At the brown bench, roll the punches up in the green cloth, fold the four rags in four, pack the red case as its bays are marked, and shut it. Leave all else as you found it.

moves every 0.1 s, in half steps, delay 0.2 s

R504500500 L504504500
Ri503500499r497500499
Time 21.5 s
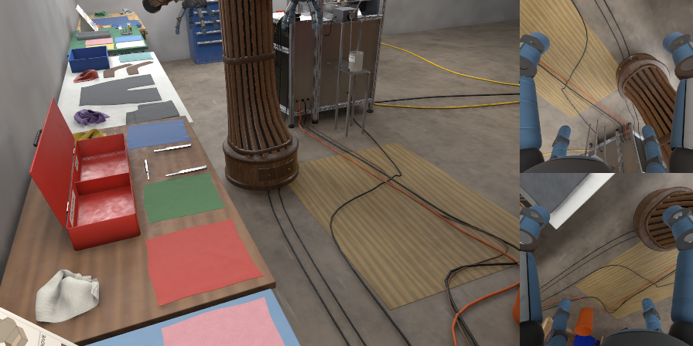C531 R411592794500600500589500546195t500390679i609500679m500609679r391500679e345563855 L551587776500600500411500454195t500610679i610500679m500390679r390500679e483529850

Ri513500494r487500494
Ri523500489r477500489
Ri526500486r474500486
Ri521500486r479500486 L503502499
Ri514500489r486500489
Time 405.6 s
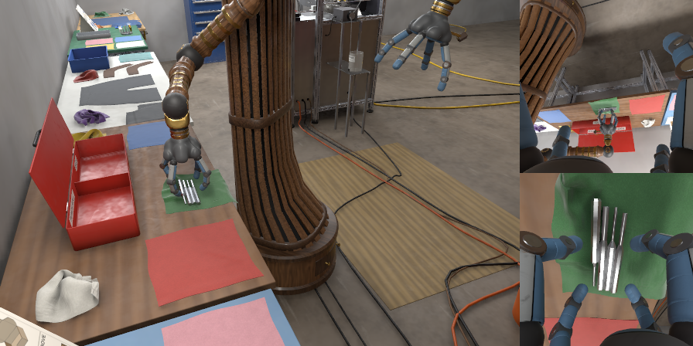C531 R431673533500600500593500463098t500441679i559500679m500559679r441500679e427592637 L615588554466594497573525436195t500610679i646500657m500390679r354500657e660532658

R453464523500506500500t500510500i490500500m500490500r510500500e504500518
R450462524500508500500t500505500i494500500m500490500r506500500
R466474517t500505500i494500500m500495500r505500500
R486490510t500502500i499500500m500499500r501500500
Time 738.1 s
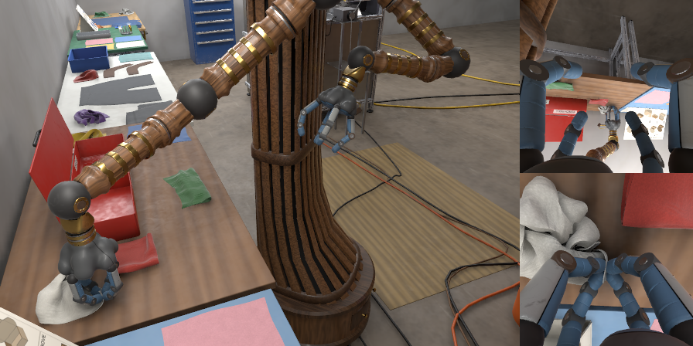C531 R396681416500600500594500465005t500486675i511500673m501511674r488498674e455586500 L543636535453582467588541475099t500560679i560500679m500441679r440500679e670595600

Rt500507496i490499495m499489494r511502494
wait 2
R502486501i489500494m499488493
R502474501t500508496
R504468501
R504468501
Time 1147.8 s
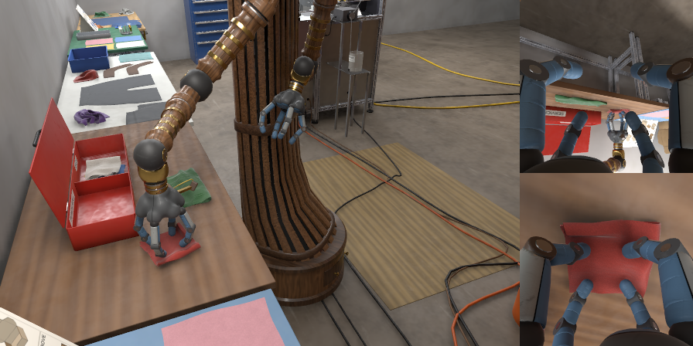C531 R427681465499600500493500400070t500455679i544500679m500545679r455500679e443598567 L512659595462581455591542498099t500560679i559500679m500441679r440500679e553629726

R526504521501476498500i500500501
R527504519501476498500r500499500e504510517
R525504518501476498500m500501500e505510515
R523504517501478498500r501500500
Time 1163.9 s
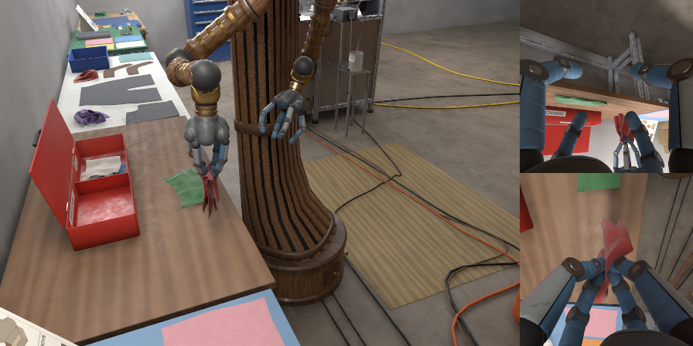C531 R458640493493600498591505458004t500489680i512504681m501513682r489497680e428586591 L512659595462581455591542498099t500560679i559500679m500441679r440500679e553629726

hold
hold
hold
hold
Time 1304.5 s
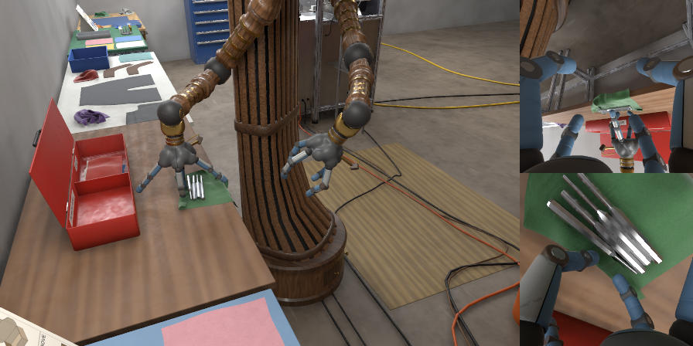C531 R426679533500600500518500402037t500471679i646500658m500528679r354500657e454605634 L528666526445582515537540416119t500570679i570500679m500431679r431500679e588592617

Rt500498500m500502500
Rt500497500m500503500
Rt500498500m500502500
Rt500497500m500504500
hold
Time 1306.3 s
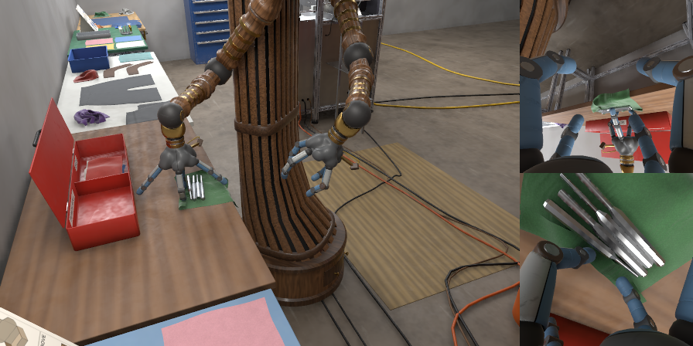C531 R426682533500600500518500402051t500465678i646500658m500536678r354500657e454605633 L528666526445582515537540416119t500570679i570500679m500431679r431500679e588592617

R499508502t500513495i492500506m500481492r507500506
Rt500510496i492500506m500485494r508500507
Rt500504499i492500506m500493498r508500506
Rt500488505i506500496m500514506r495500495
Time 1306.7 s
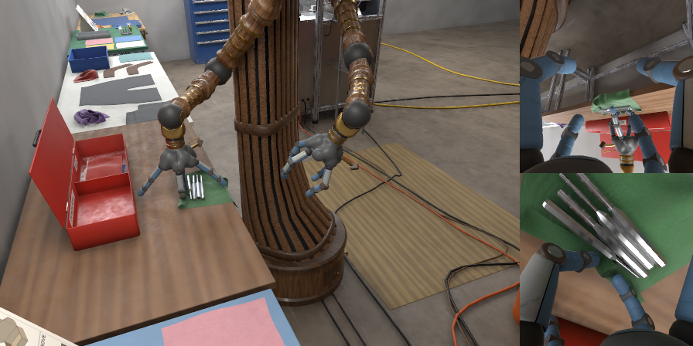C531 R426682533500600500518500402027t500475675i640500662m500522673r358500661e454605633 L528666526445582515537540416119t500570679i570500679m500431679r431500679e588592616

Rt500490506i509500493m500513507r492500493
Rt500490506
hold
Rt500498501m500500501
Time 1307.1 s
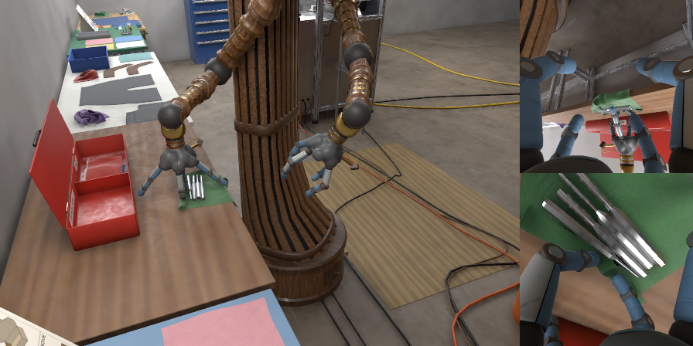C531 R426682533500600500518500402036t500472677i644500659m500528677r356500659e454605633 L528666526445582515537540416119t500570679i570500679m500431679r431500679e588592617

Rt500505498i501500499m500491496r505500504
Rt500510495i497500502m500484492r507500506
Rt500510495i494500505m500485492r508500506
Rt500510496i494500505m500486493r508500506
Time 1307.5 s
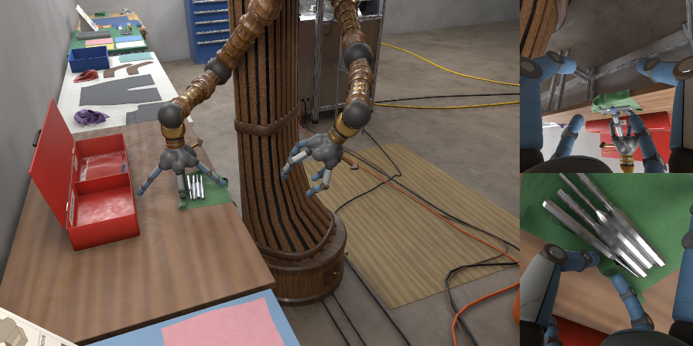C531 R426682533500600500518500402029t500475676i641500662m500524676r356500660e454605633 L528666526445582515537540416119t500570679i570500679m500431679r431500679e588592616

Rt500506498i496500503m500492497r508500506
Rt500504499i496500503m500494498r508500505
Rt500503499m500496499r508500505
Rt500504500i497500502m500497500r508500505
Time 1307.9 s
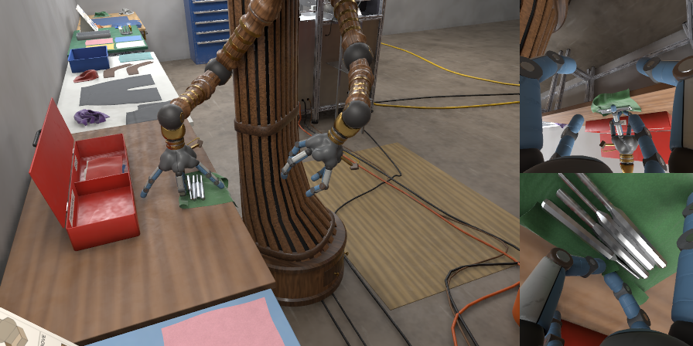C531 R426683533500600500518500402003t500486672i633500669m500508668r366500667e454605633 L528666526445582515537540416119t500570679i570500679m500431679r431500679e588592617

Rm500498501r508500505
Rt500503501m500500503r509500505
Rt500502501m500501504r508500504
Rt500503500i499500500m500502504r506500503
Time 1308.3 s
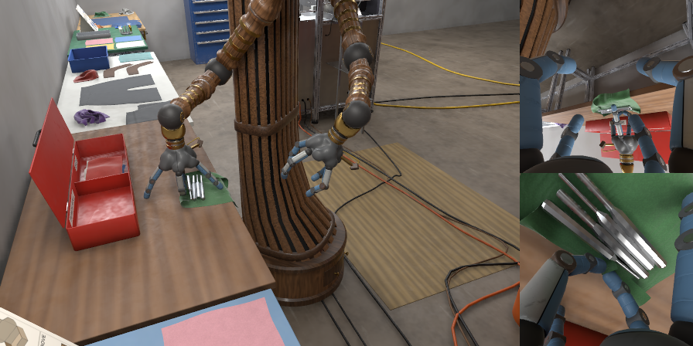C531 R426683533500600500518500402000t500487673i629500671m500506669r375500672e454605633 L528666526445582515537540416119t500570679i570500679m500431679r431500679e588592617

Rt500502500i503500498m500503503r498500499
Rt500498501i510500493m500507504r484500491
Rt500495503i516500488m500510505r478500486
Rt500493504m500510505r480500486
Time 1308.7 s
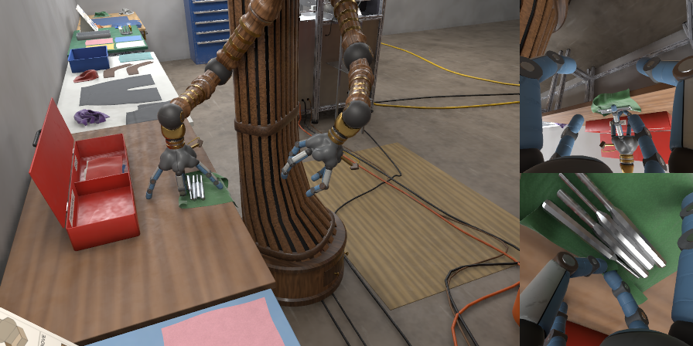C531 R426682533500600500518500402001t500488675i631500670m500509673r380500675e454605633 L528666526445582515537540416119t500570679i570500679m500431679r431500679e588592617

Rt500492505i508500493m500509505r486500489
Rt500492505m500508505
Rt500492504i503500497m500507504
Rt500492504i503500497m500507504
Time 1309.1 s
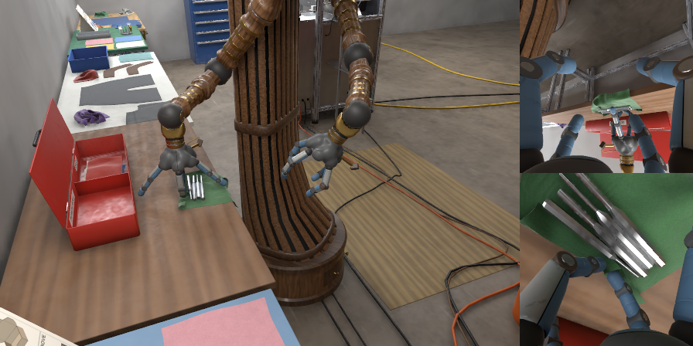C531 R426682533500600500518500402011t500485677i643500660m500516677r357500660e454605633 L528666526445582515537540416119t500570679i570500679m500431679r431500679e588592617

Rt500492504i504500497m500507504
Rt500497502i503500497m500503502
Rt500502499i501500499m500496498r502500502
R501508503t500506497i494500505m500491495r506500505
Rt500510495i492500506m500485492r508500506
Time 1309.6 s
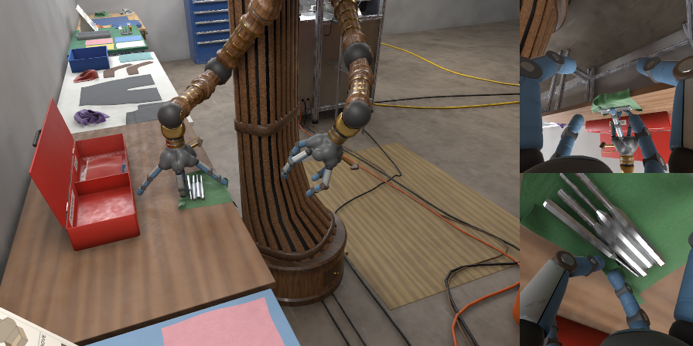C531 R426682533500600500518500402014t500483678i645500658m500517678r355500658e454605633 L528666526445582515537540416119t500570679i570500679m500431679r431500679e588592616

Rt500509495i492500506m500485491r508500506
Ri492500506m500490494r508500506
Rt500509495i492500505m500486491r508500505
Rt500511493i492500505m500484489r508500505
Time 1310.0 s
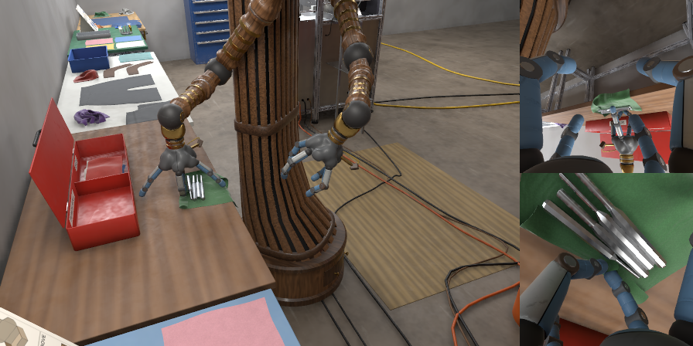C531 R426682533500600500517500402000t500489675i638500664m500509674r362500664e454605633 L528666526445582515537540416119t500570679i570500679m500431679r431500679e588592616

R504502501t500512493i492500505m500482488r508500505
Rt500512492i492500505r508500505
Ri492500505r508500504
Ri491500504r508500504
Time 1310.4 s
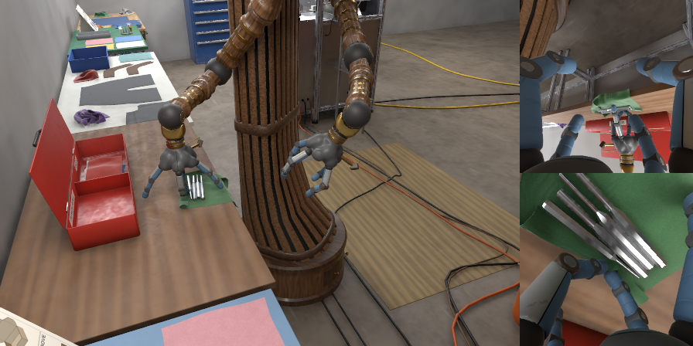C531 R426682533500600500517500402000t500490675i628500670m500509674r372500670e454605633 L528666526445582515537540416119t500570679i570500679m500431679r431500679e588592617

Ri493500503m500482487r507500504
Ri495500502r505500503
hold
hold
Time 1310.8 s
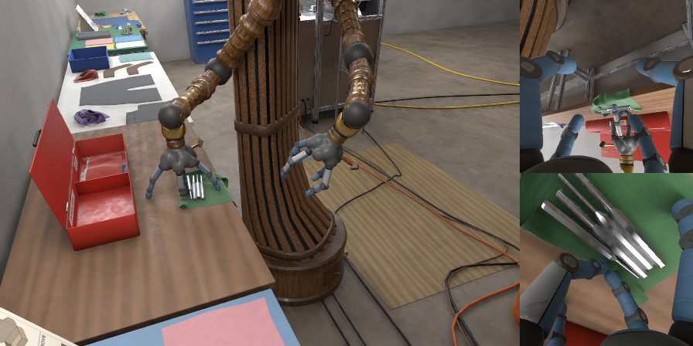C531 R427682533500600500517500402000t500490675i619500675m500509674r380500675e454605633 L528666526445582515537540416119t500570679i570500679m500431679r431500679e588592617

R504500501i499500501
hold
hold
R501498503
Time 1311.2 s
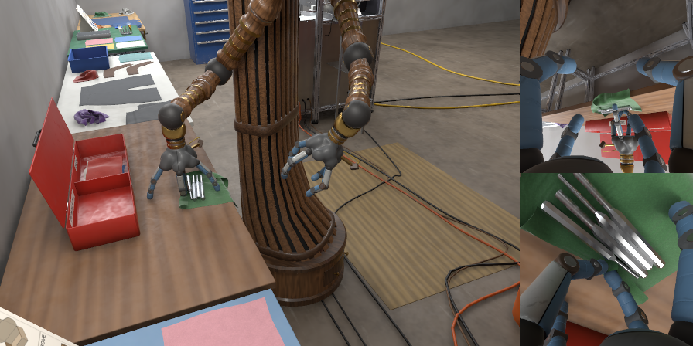C531 R427682533500600500517500402000t500490675i616500677m500509674r384500677e455605633 L528666526445582515537540416119t500570679i570500679m500431679r431500679e588592617

R501496503
R499494502
R499492502
R501492503
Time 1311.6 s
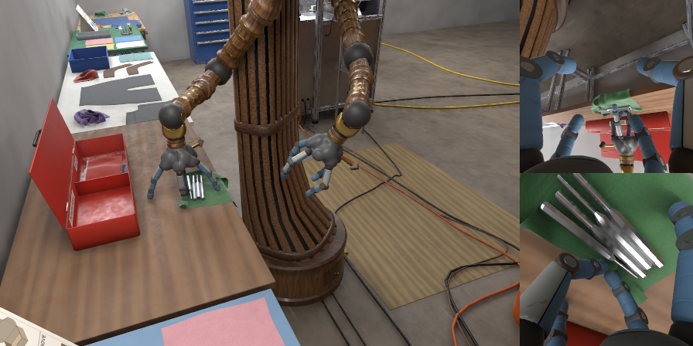C531 R427682533500600500518500402000t500490675i616500677m500509674r384500677e455605633 L528666526445582515537540416119t500570679i570500679m500431679r431500679e588592617

R501492503
R501492503
R501492503
R499492502
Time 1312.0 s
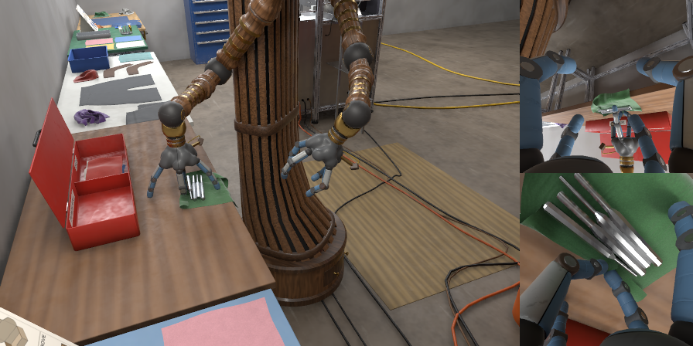C531 R427681533500600500518500402000t500490675i616500677m500508674r384500677e454605634 L528666526445582515537540416119t500570679i570500679m500431679r431500679e588592617

R499492502
hold
R502496501
hold
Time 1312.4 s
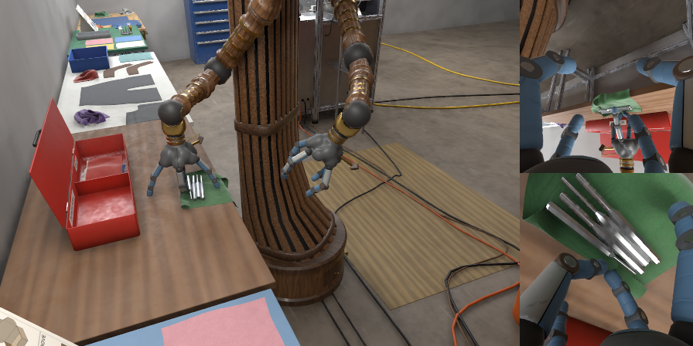C531 R427679533500600500518500402000t500490675i616500677m500508674r384500677e454605634 L528666526445582515537540416119t500570679i570500679m500431679r431500679e588592617

hold
R501494503
R502488505
R504486506500498500500
R504486506
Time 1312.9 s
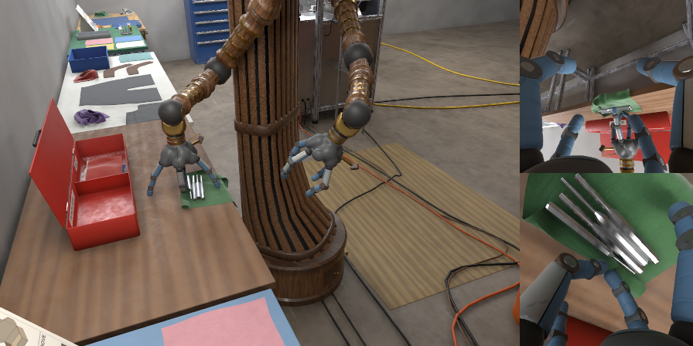C531 R427679533500600500518500402000t500490675i616500677m500508674r384500677e454605634 L528666526445582515537540416119t500570679i570500679m500431679r431500679e588592617

R505488504
R505488504
R505488504
R504486506500498500500
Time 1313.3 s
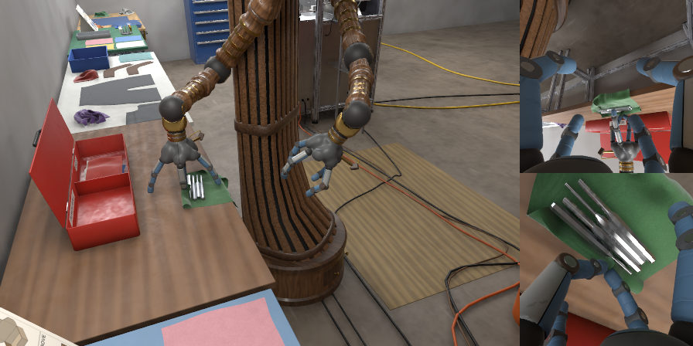C531 R428676534500600500518500402000t500490675i616500677m500508674r384500677e454604635 L528666526445582515537540416119t500570679i570500679m500431679r431500679e588592617

R504486506
R504488506
R507490505
R511494506500498500500
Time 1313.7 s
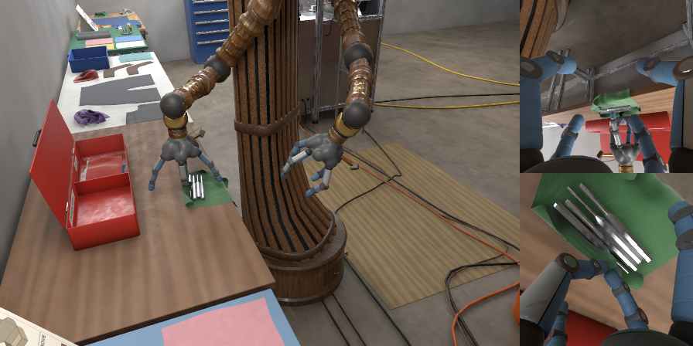C531 R429674534500600500519500402000t500490675i616500677m500508674r384500677e453603636 L528666526445582515537540416119t500570679i570500679m500431679r431500679e588592617

R514496507
R514496507500498500500
R512496507500496500500
R512496507
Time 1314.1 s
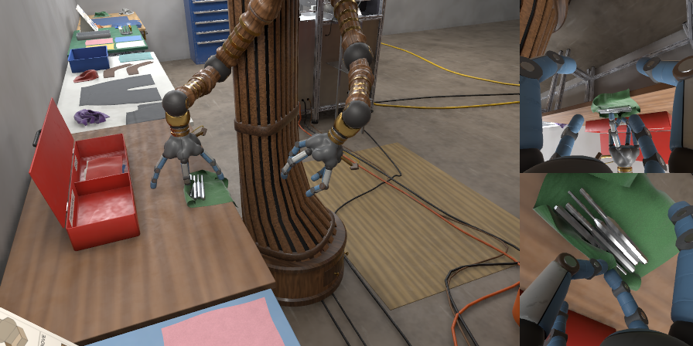C531 R431672535500600500520500402000t500490675i616500677m500508674r384500677e454603637 L528666526445582515537540416119t500570679i570500679m500431679r431500679e588592617

R512496507
R512496507500498500500
R513496505
R511498504
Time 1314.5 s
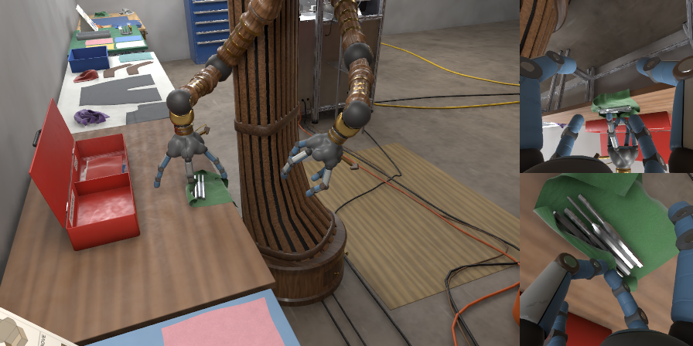C531 R434672536500600500522500402000t500490675i616500677m500508674r384500677e455603638 L528666526445582515537540416119t500570679i570500679m500431679r431500679e588592617

R509500505
R509500505500498500500
R511500506e495494502
R511500506e487486506
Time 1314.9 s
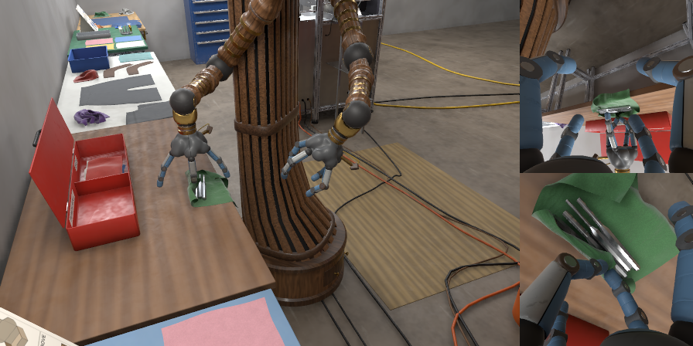C531 R436672537500600500523500403000t500490675i616500677m500508674r384500677e456603639 L528666526445582515537540416119t500570679i570500679m500431679r431500679e588592617

R509498505498498499500e481482506
R509498505e482484504
Re487490500
R503498503
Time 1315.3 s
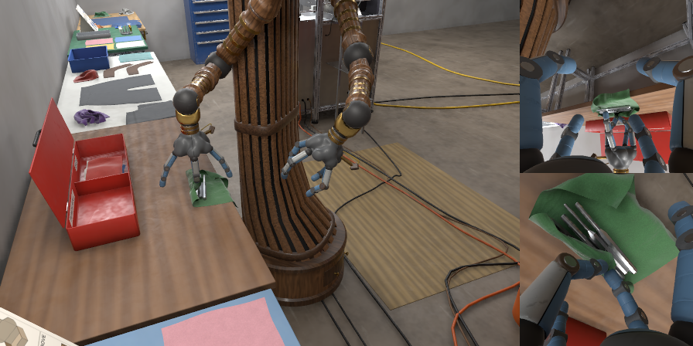C531 R439672538500600500524500403000t500490675i616500677m500508674r384500677e453601641 L528666526445582515537540416119t500570679i570500679m500431679r431500679e588592617

hold
hold
hold
hold
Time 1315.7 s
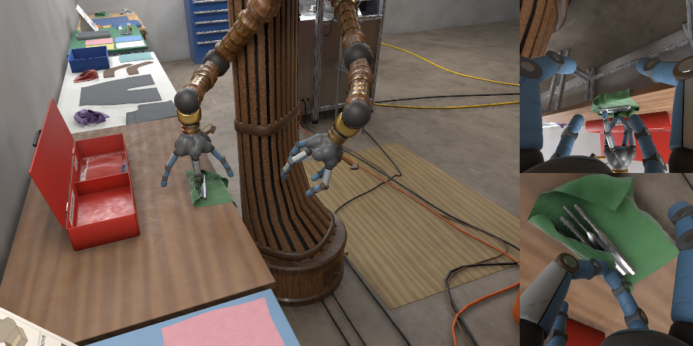C531 R439672538500600500524500403000t500490675i616500677m500508674r384500677e452599642 L528666526445582515537540416119t500570679i570500679m500431679r431500679e588592617

R502500505
R505500508
R507498511500498500500
R507498511
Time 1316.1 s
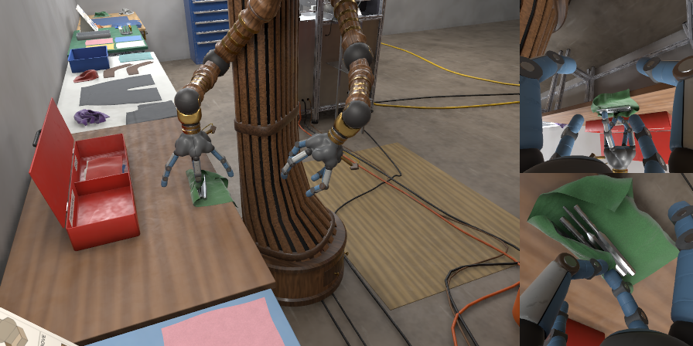C531 R440672538500600500524500403000t500490675i616500677m500508674r384500677e452599642 L528666526445582515537540416119t500570679i570500679m500431679r431500679e588592617

R505500510
R505500510
R507500511
R507498509500498500500
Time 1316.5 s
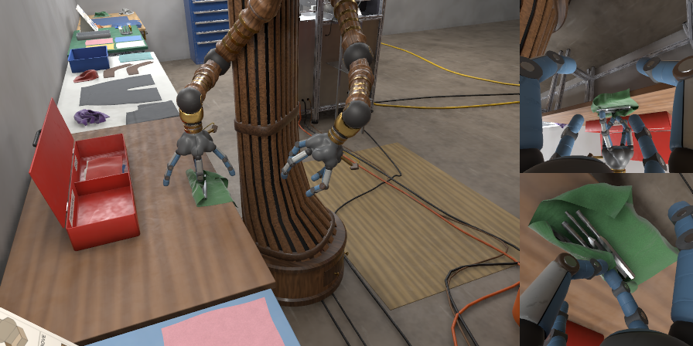C531 R441673540500600500525500403000t500490675i616500677m500508674r384500677e453599644 L528666526445582515537540416119t500570679i570500679m500431679r431500679e588592617

R505498508e491490501
R505500508e484484503
R504500508e489490500
Re494496498
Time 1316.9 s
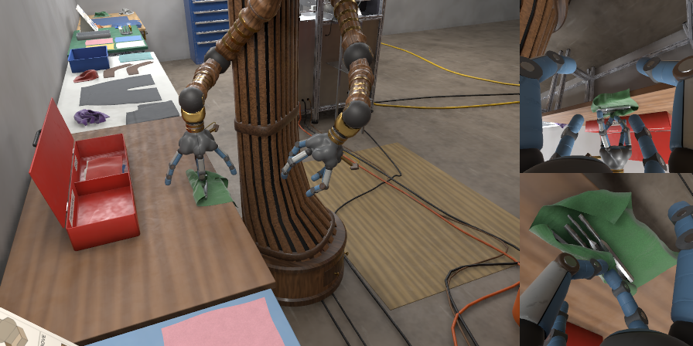C531 R442673542500600500526500403000t500490675i616500677m500508674r384500677e453597646 L528666526445582515537540416119t500570679i570500679m500431679r431500679e588592617

hold
hold
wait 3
R502500505
R505500508
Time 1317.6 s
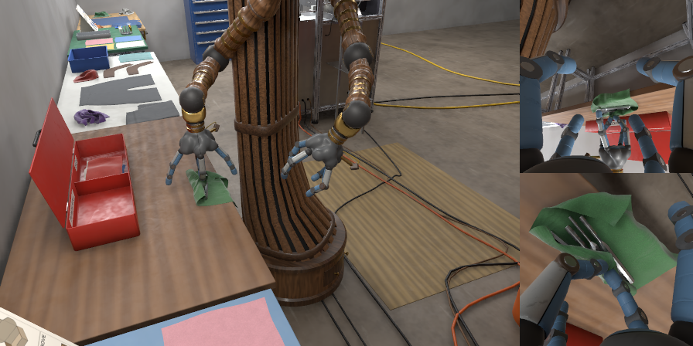C531 R442673542500600500526500403000t500490675i616500677m500508674r384500677e452596646 L528666526445582515537540416119t500570679i570500679m500431679r431500679e588592617

R507500509e495492502
R507500509e484484503
R507500509e480480501
R507500511e482482502
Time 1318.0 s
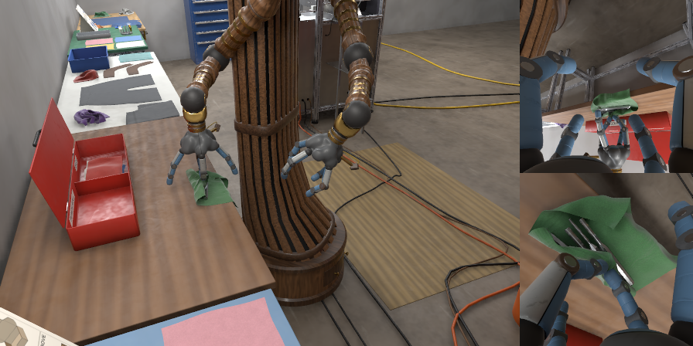C531 R443673543500600500526500403000t500490675i616500677m500508674r384500677e452595647 L528666526445582515537540416119t500570679i570500679m500431679r431500679e588592617

R507500509e490488503
R507502509e497494503
R505500510e493490502
R505500508e487486500
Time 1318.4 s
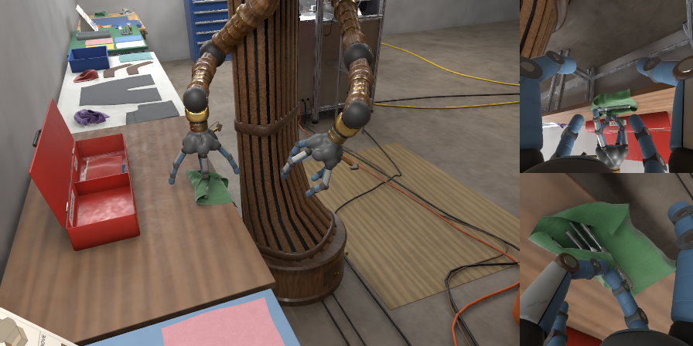C531 R445674545500600500526500403000t500490675i616500677m500508674r384500677e449591649 L528666526445582515537540416119t500570679i570500679m500431679r431500679e588592617

R504500506e490490498
hold
hold
hold
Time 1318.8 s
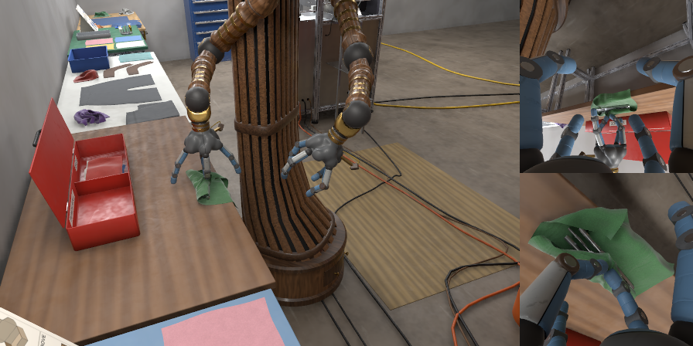C531 R446674546500600500526500403000t500490675i616500677m500508674r384500677e447589650 L528666526445582515537540416119t500570679i570500679m500431679r431500679e588592617

R502502501500504500500
R503506499500506500500
R503508499500506500500
R503506499500508500500
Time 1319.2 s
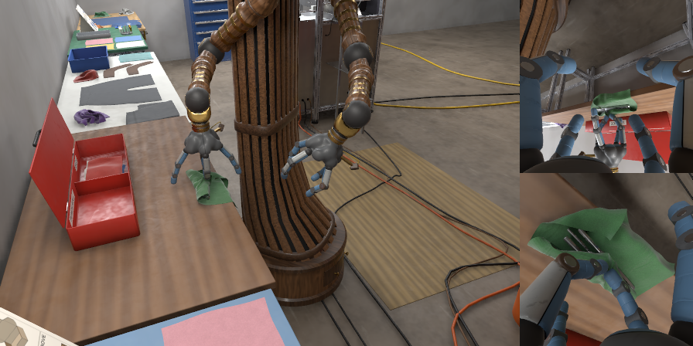C531 R446674546500600500524500403000t500490675i616500677m500508674r384500677e447589650 L528666526445582515537540416119t500570679i570500679m500431679r431500679e588592616

R505506498500508500500
R505506498500508500500
R503504499
Rt500512493m500482488
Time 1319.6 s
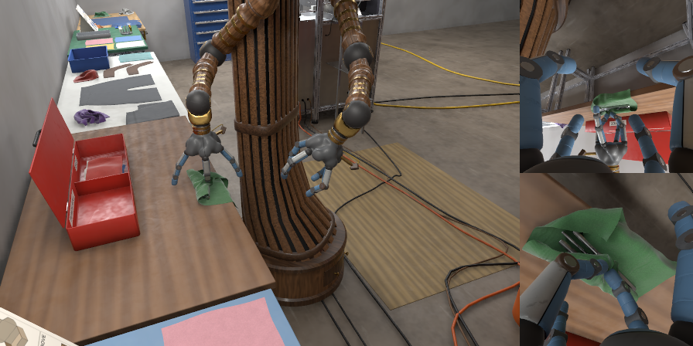C531 R447676545500600500519500402000t500490675i616500677m500508674r384500677e449591649 L528666526445582515537540416119t500570679i570500679m500431679r431500679e588592617

R500500500t500511493m500484489
Rt500510494m500485490
R500500500500502500500t500506497i508500496m500490494r493500496
Rt500497501i519500490m500502501r481500489
Rt500491503i522500487m500510504r478500486
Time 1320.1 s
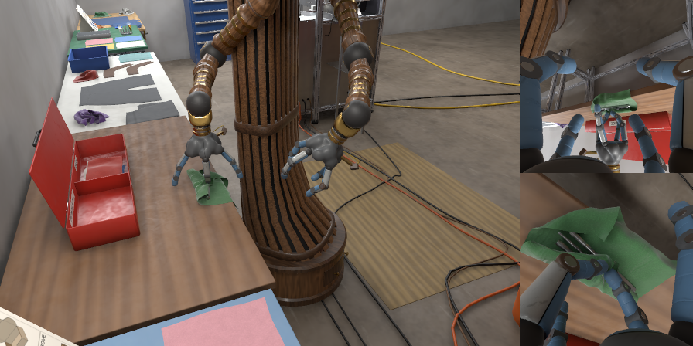C531 R447677545500600500517500402000t500490675i616500677m500509674r384500677e449592648 L528666526445582515537540416119t500570679i570500679m500431679r431500679e588592617

R500498500t500490504i516500489m500512505r483500489
Rt500491503m500512504r488500491
R500500500498502499500t500496501i505500496m500506502r492500494
Rt500496500i506500495m500506501r494500495
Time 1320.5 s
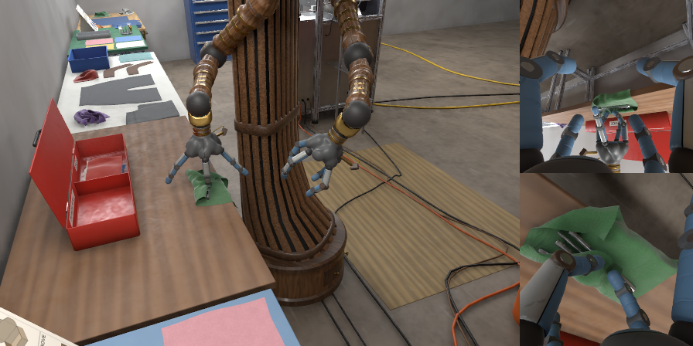C531 R447677544500600500517500401017t500481679i636500666m500518678r361500663e449593648 L528666526445582515537540416119t500570679i570500679m500431679r431500679e588592617

R502500501t500498500m500502500
Rt500495500i505500496m500505500
R500500500t500498500i505500496m500502500
R500500500500502500500t500495500m500506500
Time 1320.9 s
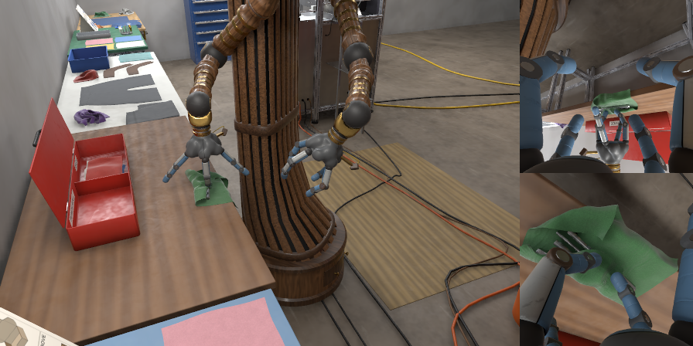C531 R447677544500600500516500401028t500476679i639500663m500524679r354500658e450593648 L528666526445582515537540416119t500570679i570500679m500431679r431500679e588592617

Rt500498500i504500496m500503500
R500498500t500494500i503500497m500506500
Rt500498500m500502500
R500500500t500494500m500506500
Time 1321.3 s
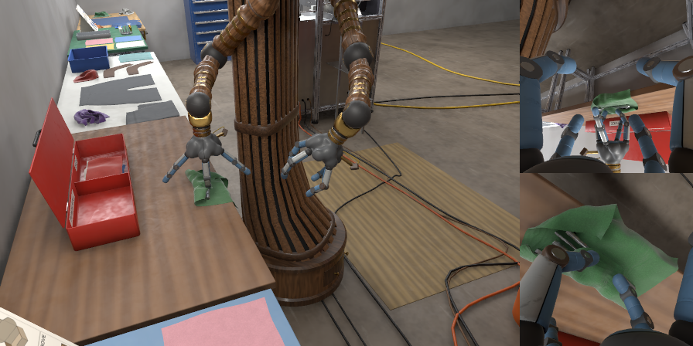C531 R447677544500600500515500401037t500472679i644500659m500528679r354500657e450593647 L528666526445582515537540416119t500570679i570500679m500431679r431500679e588592617

R500498500500502500500t500498500m500503500
R500488500t500495500m500506500
R497476501t500498500m500503500
R497472503t500496500m500504500
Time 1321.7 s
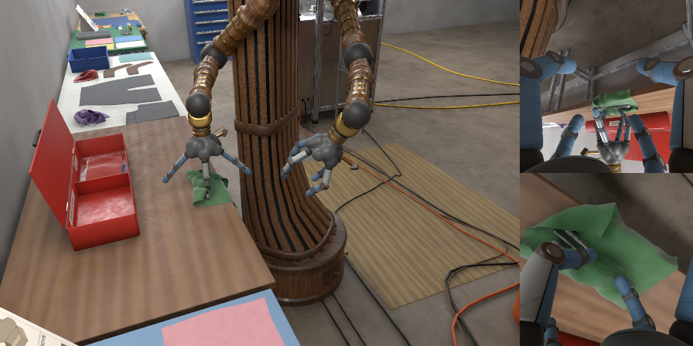C531 R447677543500600500514500401047t500467679i646500658m500533679r354500657e450594647 L528666526445582515537540416119t500570679i570500679m500431679r431500679e588592617

R497472501
R497472501t500496500m500504500
R497474501
R497482501
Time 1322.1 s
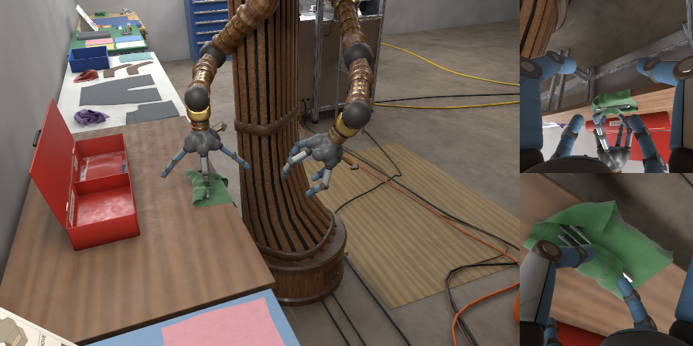C531 R447671543500600500514500401055t500463679i646500657m500537679r354500657e449592647 L528666526445582515537540416119t500570679i570500679m500431679r431500679e588592617

hold
hold
hold
Re489494496
Re477480493
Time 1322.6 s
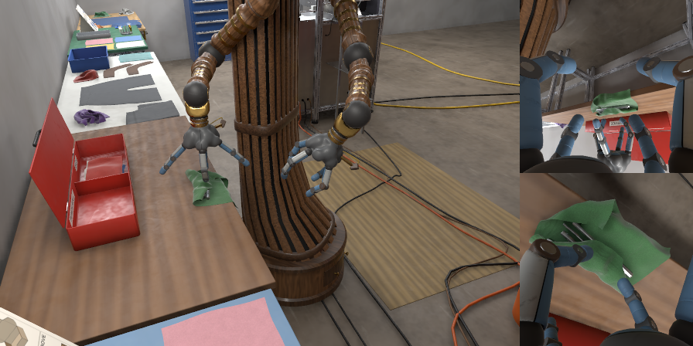C531 R446668543500600500514500401060t500460679i646500657m500540679r354500657e448592647 L528666526445582515537540416119t500570679i570500679m500431679r431500679e588592616

Re469470493
Re467466492
R500500504t500502500m500498500e470470493
R507504515499502504500t500503499i499500501m500496499r501500501e504498508
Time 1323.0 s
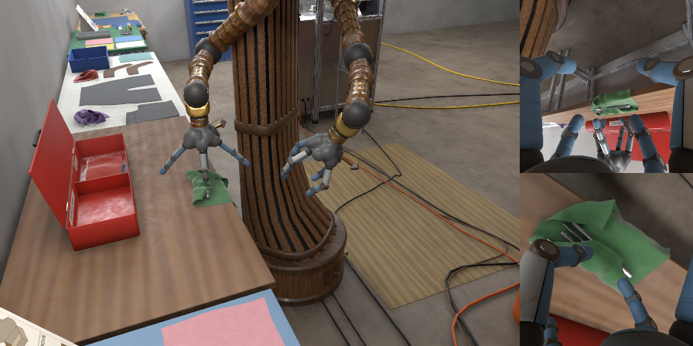C531 R446668543500600500514500401060t500460679i646500657m500540679r354500657e444588647 L528666526445582515537540416119t500570679i570500679m500431679r431500679e588592617

R514508526500506506500t500502500i500499500m500499500r500500501e538526525
R511506521500506506500t500502499i499500500m500497499e524514515
Rt500505498i495500504m500492497r505500504e487486500
Rt500501500i501500500m500499500r501500500e467470490
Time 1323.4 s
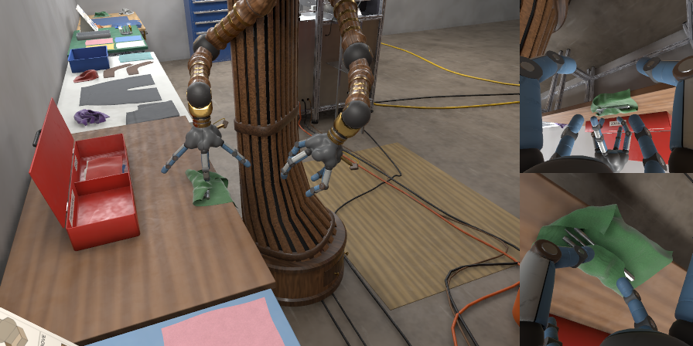C531 R447670545498600500512500401055t500463678i646500658m500537678r354500657e445586649 L528666526445582515537540416119t500570679i570500679m500431679r431500679e588592617

R497500501t500502499i499500502m500497499r500500499e464466489
R503502510500502500500t500497502i503500498m500504502r494500495
R511506523499506504500t500501500i499500500m500498500r495500495e517508517
R515510533499508508500t500499501i501500499m500502501r494500495e522506525
